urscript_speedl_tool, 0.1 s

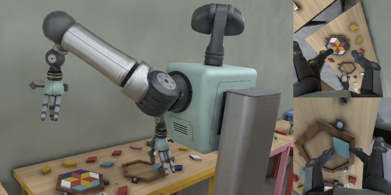R 109 591 1277, 0 100 1, 66 1 -75, 34, tips 0 -27 145, 23 87 141, 0 25 146, -23 87 141. L -357 344 1142, 0 100 0, -15 0 99, 47, tips 0 34 145, 23 -103 129, 0 -31 147, -23 -103 129. Base. Camera 646, 2 20 98, 100 -10 0

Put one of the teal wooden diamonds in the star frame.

speedl(in_tool([0.007, -0.001, 0.000, 0.00, 0.00, 0.00]), a=5) # right
rq_move(215) # right
set_thumb([0.000, 0.000, 0.000]) # right
set_index([0.000, 0.000, 0.000]) # right
set_middle([0.000, 0.000, 0.000]) # right
set_ring([0.000, 0.000, 0.000]) # right
speedl(in_tool([0.000, 0.000, 0.000, 0.00, 0.00, 0.00]), a=5) # left
rq_move(160) # left
set_thumb([0.000, 0.000, 0.000]) # left
set_index([0.000, 0.000, 0.000]) # left
set_middle([0.000, 0.000, 0.000]) # left
set_ring([0.000, 0.000, 0.000]) # left
set_base([0.000, 0.000, 0.00])
